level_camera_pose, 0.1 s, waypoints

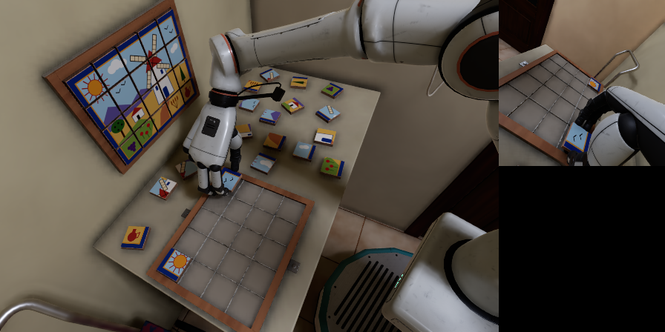R -98 549 386, 2 100 3, -48 4 -88, 50, tips 21 32 176, 33 102 178, 9 103 178, -14 60 79, -31 59 72. Base. Camera 1437, -6 79 60, 100 8 0
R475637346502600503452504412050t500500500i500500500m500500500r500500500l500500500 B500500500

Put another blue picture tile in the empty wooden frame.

R475640346505600507453508412035t500501500i500499500l501500500 B501501500
